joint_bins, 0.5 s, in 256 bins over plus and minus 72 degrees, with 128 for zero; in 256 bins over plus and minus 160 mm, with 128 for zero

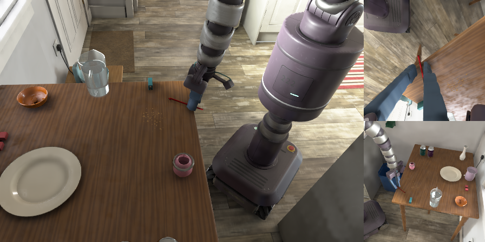R joints 23 16 10 30 -71 6 105, 429 -247 16, 4 -14 -99, 96 27 0, 24. Torso joints 185. Camera 1015 119 702, -55 -38 -75, -63 78 6

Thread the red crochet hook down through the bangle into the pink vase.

132 127 89 132 140 115 175 52 129
